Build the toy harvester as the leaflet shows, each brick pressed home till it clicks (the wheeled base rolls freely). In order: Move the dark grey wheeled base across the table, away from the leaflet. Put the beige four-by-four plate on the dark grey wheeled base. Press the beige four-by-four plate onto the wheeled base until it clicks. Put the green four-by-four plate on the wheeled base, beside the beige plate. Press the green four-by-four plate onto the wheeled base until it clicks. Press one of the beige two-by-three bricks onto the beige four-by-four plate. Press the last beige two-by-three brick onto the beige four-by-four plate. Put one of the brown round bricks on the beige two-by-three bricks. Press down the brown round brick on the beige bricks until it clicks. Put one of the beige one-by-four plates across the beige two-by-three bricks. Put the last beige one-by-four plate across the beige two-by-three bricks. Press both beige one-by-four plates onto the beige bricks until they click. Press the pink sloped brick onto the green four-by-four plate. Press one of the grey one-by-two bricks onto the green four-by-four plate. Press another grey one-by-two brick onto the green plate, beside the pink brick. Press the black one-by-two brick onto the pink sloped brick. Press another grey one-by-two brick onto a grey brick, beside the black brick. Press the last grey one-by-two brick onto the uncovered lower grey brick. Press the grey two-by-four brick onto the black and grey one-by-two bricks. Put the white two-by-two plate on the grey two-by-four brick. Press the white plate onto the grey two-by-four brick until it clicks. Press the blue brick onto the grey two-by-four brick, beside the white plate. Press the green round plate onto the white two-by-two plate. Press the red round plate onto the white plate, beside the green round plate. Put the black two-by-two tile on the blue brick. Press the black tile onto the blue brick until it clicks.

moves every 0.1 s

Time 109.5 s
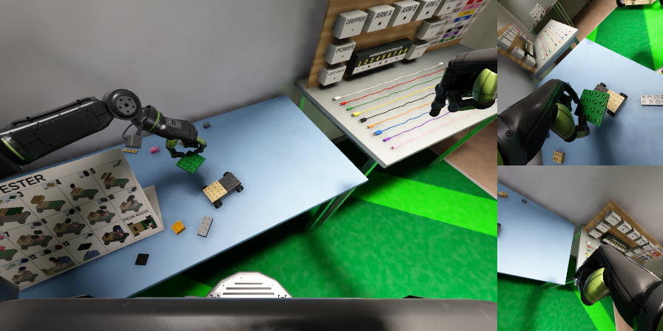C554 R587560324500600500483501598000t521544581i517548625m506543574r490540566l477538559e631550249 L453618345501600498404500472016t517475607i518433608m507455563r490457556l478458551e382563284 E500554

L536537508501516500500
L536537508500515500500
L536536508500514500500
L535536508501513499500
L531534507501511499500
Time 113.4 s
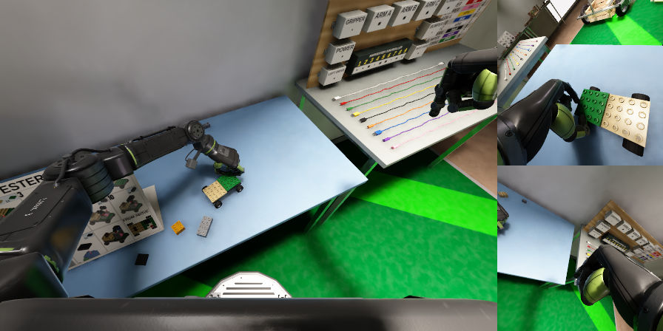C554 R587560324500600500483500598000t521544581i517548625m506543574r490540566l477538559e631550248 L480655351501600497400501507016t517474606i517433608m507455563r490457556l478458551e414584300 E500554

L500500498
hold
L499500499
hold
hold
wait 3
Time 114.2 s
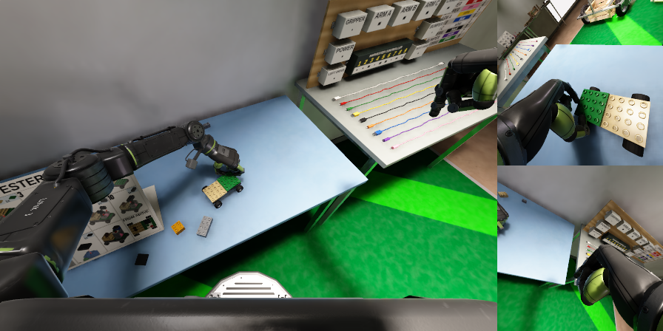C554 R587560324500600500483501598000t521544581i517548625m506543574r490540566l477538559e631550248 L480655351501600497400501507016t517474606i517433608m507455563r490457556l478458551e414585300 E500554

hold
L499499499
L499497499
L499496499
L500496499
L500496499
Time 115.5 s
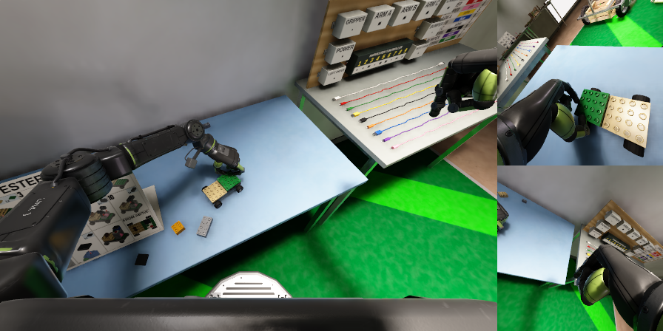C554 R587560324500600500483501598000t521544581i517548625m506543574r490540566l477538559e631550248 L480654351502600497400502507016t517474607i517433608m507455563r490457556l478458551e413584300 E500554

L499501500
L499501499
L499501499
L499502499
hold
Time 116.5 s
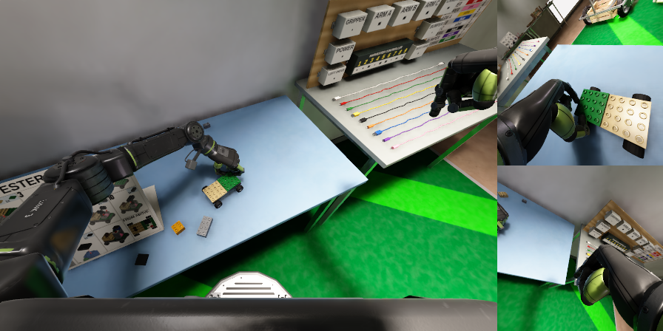C554 R587560324500600500483500598000t521544581i517548625m506543574r490540566l477538559e631550248 L481656351503600497400503506016t517474607i517433608m507455563r490457556l478458551e414585300 E500554

hold
L499500499
hold
hold
hold
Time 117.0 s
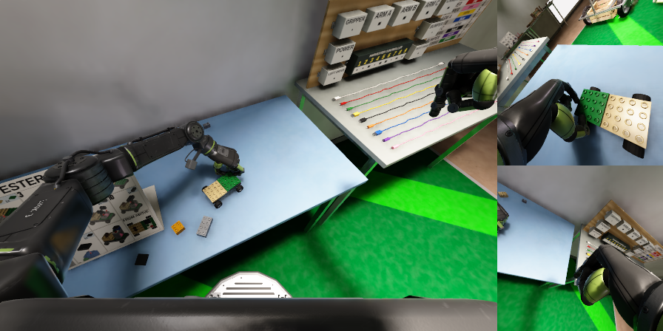C554 R587560324500600499483501598000t521544581i517548625m506543574r490540566l477538559e631550248 L480656351503600497400503506016t517474607i517433608m507455563r490457556l478458551e414585300 E500554

hold
Lt501495498i501505498
L499499499t500501500i500501500
L499498499t500502500i500498500
L499496499t499504500i499496500
L499490499i499495500m500500501
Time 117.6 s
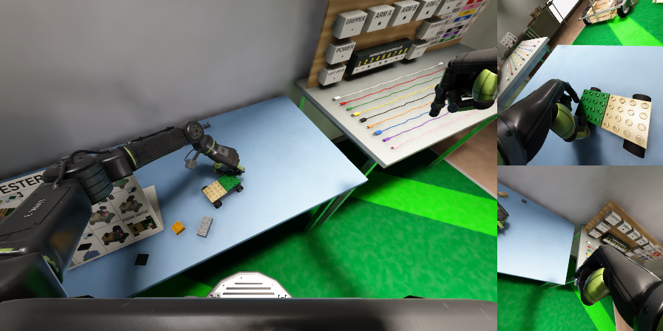C554 R587560324500600499483501598000t521544581i517548625m506543574r490540566l477538559e631550248 L480655351502600497400503506020t516477607i517430608m507455563r490457556l478458551e413585300 E500554

L499483499t500502500m500501505r500500503l500500503
L499479499m500502507r500502506l500501504
L499480499m500502508r500504505l501503506
L500487499m500500506r500502505l501502503
Lm500499504r500500502
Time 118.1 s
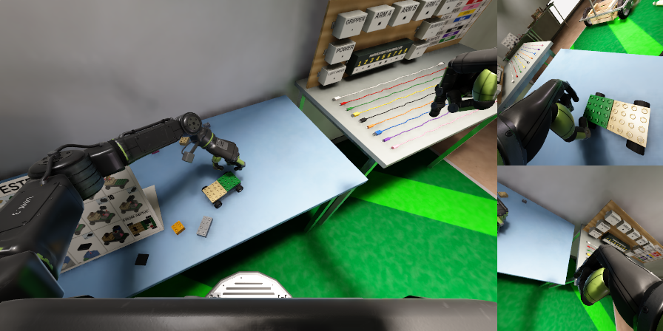C554 R587560324500600500483500598000t521544581i517548625m506543574r490540566l477538559e631550248 L481647351502600497400503506021t517478607i517428608m507457572r490460563l478460556e410581300 E500554

Lr500499503l500500502
Lr500500502
Lm500500501
Lt513493503i500493503m499501507r500500502
Lt537475501i501472509m498490532r500500518l501502507
Lt548456490i504446501m497447551r497478546l497493531
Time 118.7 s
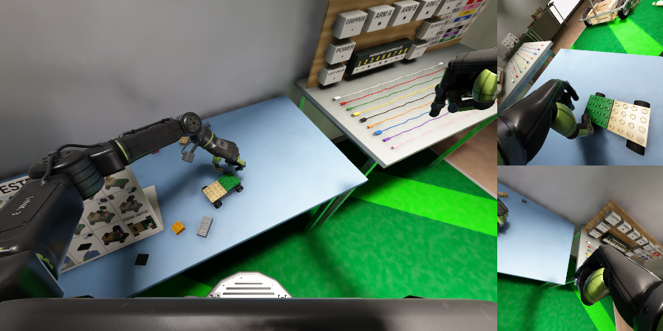C554 R587560324500600500483501598000t521544581i517548625m506543574r490540566l477538559e631550248 L481647351502600497400503506019t531472610i516419613m506457584r490460569l478461560e411581300 E500554

Lt538442475i507444490m498402529r493428549l488458545
Lt508440466i508463486m500402495r493399515l478424524
Lt492458474i507484489m501439476r496418487l483429500
Lt487478486i504493494m501487491r500469486l490460486
Lt493497500i498506506m500507506r500496496l499487491
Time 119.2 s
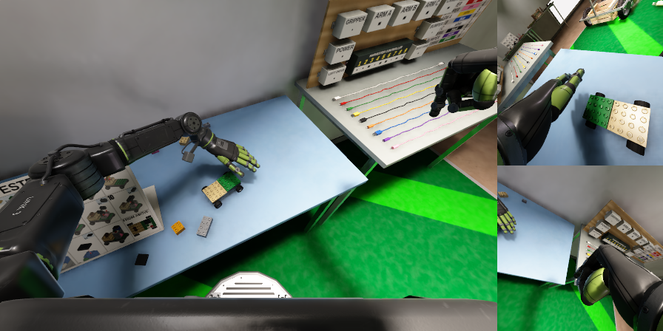C554 R587560324500600500483501598000t521544581i517548625m506543574r490540566l477538559e631550248 L481647351502600497400503506028t561399575i526361601m504350605r483361603l458385592e410581300 E500554

Lt496513510i491537524m499547521r501526515l501504503
Lt490528514i491571527m500588500r503568511l508537513
Lt479540509i496580514m502592464r506592477l516572495
Lt467546496i499553502m503558454r506570451l517568469
Lt474532493m502518468l507541460
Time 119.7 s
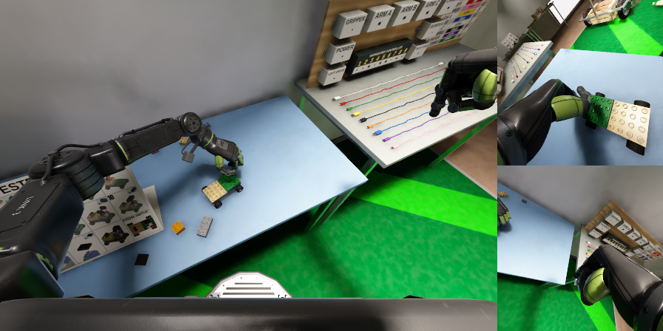C554 R587560324500600500483501598000t521544581i517548625m506543574r490540566l477538559e631550248 L481647351502600497400503506000t538436587i517443627m506454588r489456590l472451589e410581300 E500554

Lt485517496i499505499
Lt495505498i500503499m500501494r500501493
L499499499501499499500t497503498i501505498m500500495r500500496l501500495
L499499496502494498500l501499496
L498500493503487497500t498502499i500504499
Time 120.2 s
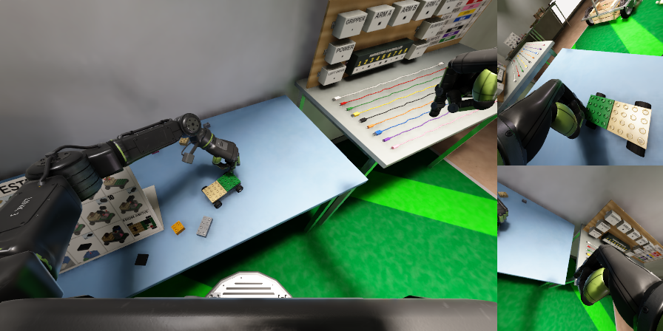C554 R587560324500600499483501598000t521544581i517548625m506543574r490540566l477538559e631550248 L480647351504600498400504503000t521455580i518451624m506457575r490460566l478462561e408582299 E500554

L498501490504480495500i500503499
L498502488504474493500e470499481
L498501489504473492500i500499500
L499500490504475491500
L500500490503476491500
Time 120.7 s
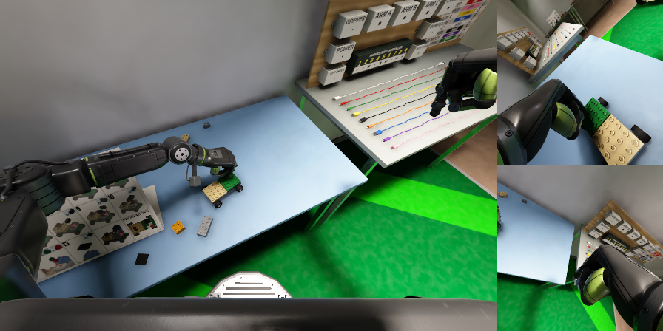C554 R587560324500600500483500598000t521544581i517548625m506543574r490540566l477538559e631550249 L480648347514599510409516461000t521456580i517453624m506456575r490460566l478461560e395581290 E500554

L502501489501477491500e489526472
L502500490501477490500e495541463
L499502491501477491500
L498502491501477491500
L499502492501482493500
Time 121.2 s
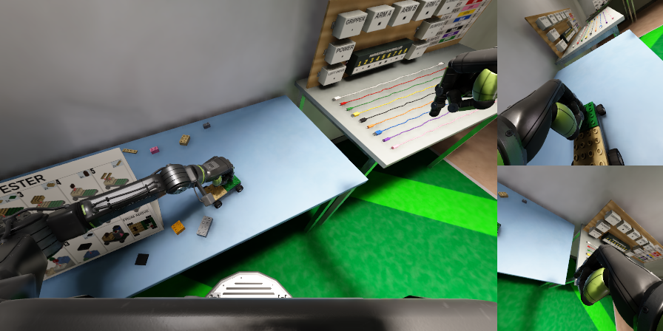C554 R587560324500600500483500598000t521544581i517548625m506543574r490540566l477538559e631550249 L481649342524595520438531428000t521456580i517452624m506456575r490460566l478461560e393599272 E500554

L499503494501488495500
L499502497501494498500
hold
L499499499
hold
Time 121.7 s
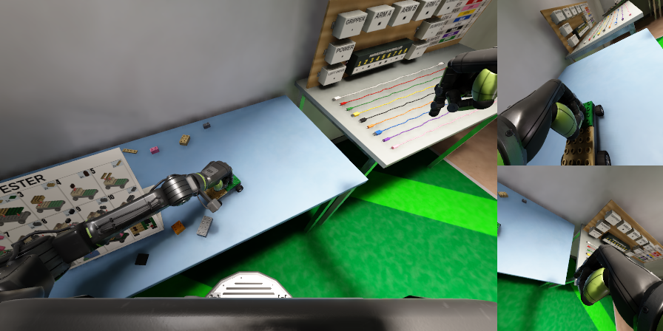C554 R587560325500600499483501598000t521544581i517548625m506543574r490540566l477538559e631550249 L481650341526594523448534422000t521456580i517452624m506456575r490460566l478461560e394605265 E500554

hold
hold
L499501500
L499504503
L500507505499500500500
L499510503
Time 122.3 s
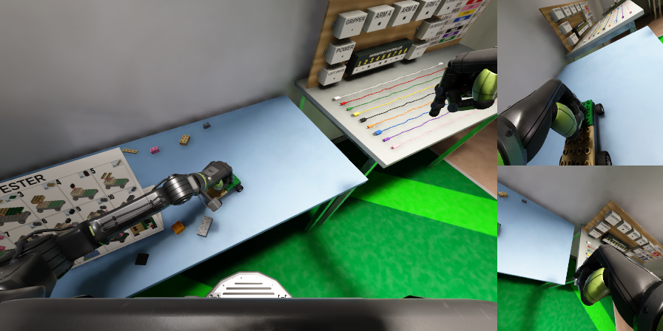C554 R587560325500600500483501598000t521544581i517548625m506543574r490540566l477538559e631550249 L481652343526594523448533421000t521456580i517452624m506456575r490460566l478461560e395606266 E500554

L499510500
L499509498i499496502
L498512497
L497515498
L496517499i500501500
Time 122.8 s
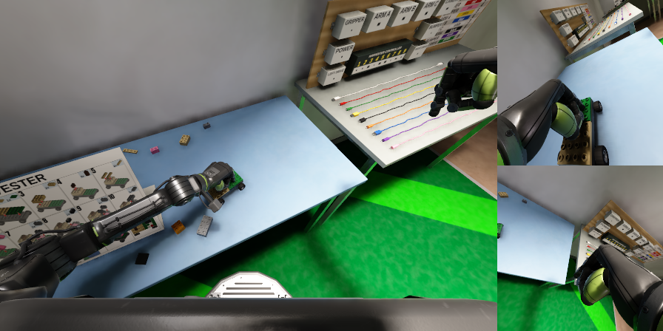C554 R587560325500600500483500598000t521544581i517548625m506543574r490540566l477538559e631550250 L482653344528593524448536422000t521456580i516445627m506456575r490460566l478461560e396607267 E500554

L495519499i500504499
L494520499i501506498
L494521499i501508498
L493522499i501509497
L493523498i501511497
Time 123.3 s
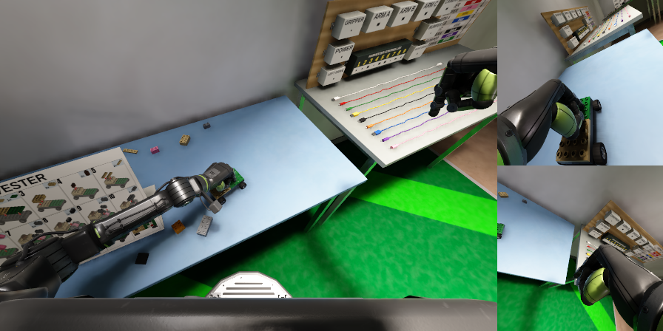C554 R587560325500600500483500598000t521544581i517548625m506543574r490540566l477538559e631550250 L482654344529592526448538423000t521456580i516443627m506456575r490460566l478461560e397608266 E500554

L493523498i502513496
L493524499i502514496
L493525499i502515496
Li502515495
Li503516494
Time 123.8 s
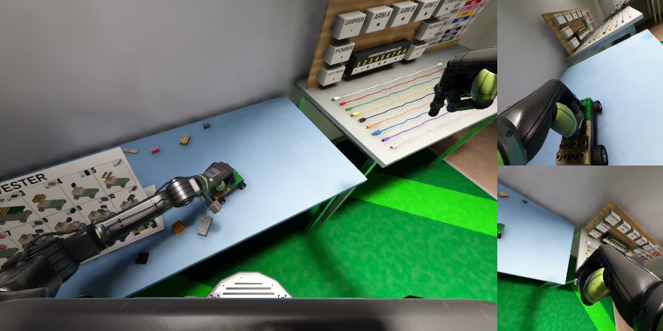C554 R587560325500600500483500598000t521544581i517548625m506543574r490540566l477538559e631550251 L482654345529592527448538424000t521456580i516446626m506457575r490460566l478461560e397608266 E500554

Li503517494
hold
Li503516494
L494526496495499503500
Li502512495
